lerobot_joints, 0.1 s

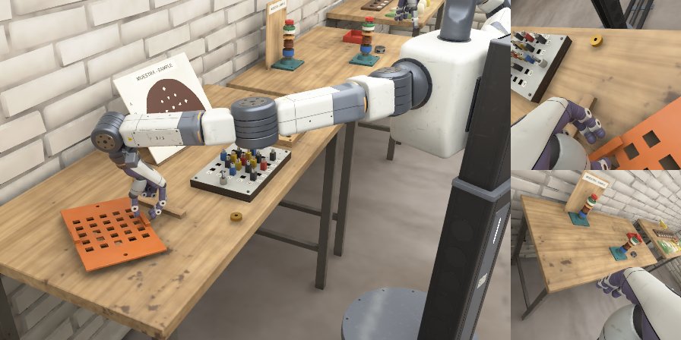R joints 119 75 -75 128 -94 113 -105, 398 -340 327, 0 0 -100, 88 -48 0, 96, tips 15 -12 123, 21 106 124, 4 106 125, -13 107 122, -28 104 102. L joints 80 74 -88 35 107 -101 -140, 383 720 35, 2 27 -96, 21 94 27, 24, tips 15 -27 124, 24 -67 126, 6 -67 125, -10 -40 66, -21 -39 60. Torso joints 657. Base. Camera -548 1207 726, 64 -59 -49, -67 -74 0
{"right_j1.pos": 119.4, "right_j2.pos": 74.7, "right_j3.pos": -74.6, "right_j4.pos": 128.4, "right_j5.pos": -94.3, "right_j6.pos": 112.8, "right_j7.pos": -105.5, "right_grip.pos": 100, "right_thumb_x.pos": 15.0, "right_thumb_y.pos": -12.0, "right_thumb_z.pos": 123.1, "right_index_x.pos": 21.1, "right_index_y.pos": 105.6, "right_index_z.pos": 124.2, "right_middle_x.pos": 4.0, "right_middle_y.pos": 106.3, "right_middle_z.pos": 125.3, "right_ring_x.pos": -12.5, "right_ring_y.pos": 106.7, "right_ring_z.pos": 121.6, "right_little_x.pos": -28.1, "right_little_y.pos": 104.4, "right_little_z.pos": 102.2, "left_j1.pos": 79.7, "left_j2.pos": 74.1, "left_j3.pos": -88.2, "left_j4.pos": 35.3, "left_j5.pos": 106.9, "left_j6.pos": -100.8, "left_j7.pos": -140.4, "left_grip.pos": 25, "left_thumb_x.pos": 14.5, "left_thumb_y.pos": -27.3, "left_thumb_z.pos": 124.4, "left_index_x.pos": 23.5, "left_index_y.pos": -66.5, "left_index_z.pos": 125.8, "left_middle_x.pos": 6.3, "left_middle_y.pos": -66.9, "left_middle_z.pos": 125.1, "left_ring_x.pos": -9.9, "left_ring_y.pos": -40.0, "left_ring_z.pos": 65.8, "left_little_x.pos": -21.3, "left_little_y.pos": -39.1, "left_little_z.pos": 59.6, "t1.pos": 656.7, "forward.pos": 0.0, "left.pos": 0.0, "turn_left.pos": 0.0}

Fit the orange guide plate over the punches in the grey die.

{"right_j1.pos": 119.5, "right_j2.pos": 74.7, "right_j3.pos": -74.6, "right_j4.pos": 128.5, "right_j5.pos": -94.3, "right_j6.pos": 112.8, "right_j7.pos": -105.4, "right_grip.pos": 100, "right_thumb_x.pos": 14.9, "right_thumb_y.pos": -12.0, "right_thumb_z.pos": 123.1, "right_index_x.pos": 21.1, "right_index_y.pos": 105.6, "right_index_z.pos": 124.3, "right_middle_x.pos": 3.9, "right_middle_y.pos": 106.3, "right_middle_z.pos": 125.3, "right_ring_x.pos": -12.6, "right_ring_y.pos": 106.7, "right_ring_z.pos": 121.6, "right_little_x.pos": -28.2, "right_little_y.pos": 104.3, "right_little_z.pos": 102.2, "left_j1.pos": 77.8, "left_j2.pos": 73.6, "left_j3.pos": -88.1, "left_j4.pos": 34.5, "left_j5.pos": 107.9, "left_j6.pos": -99.5, "left_j7.pos": -141.2, "left_grip.pos": 26, "left_thumb_x.pos": 14.6, "left_thumb_y.pos": -27.2, "left_thumb_z.pos": 124.4, "left_index_x.pos": 23.8, "left_index_y.pos": -66.9, "left_index_z.pos": 125.6, "left_middle_x.pos": 6.3, "left_middle_y.pos": -66.6, "left_middle_z.pos": 125.7, "left_ring_x.pos": -9.8, "left_ring_y.pos": -40.1, "left_ring_z.pos": 64.9, "left_little_x.pos": -21.1, "left_little_y.pos": -39.3, "left_little_z.pos": 59.5, "t1.pos": 656.7, "forward.pos": 0.0, "left.pos": 0.0, "turn_left.pos": 0.0}
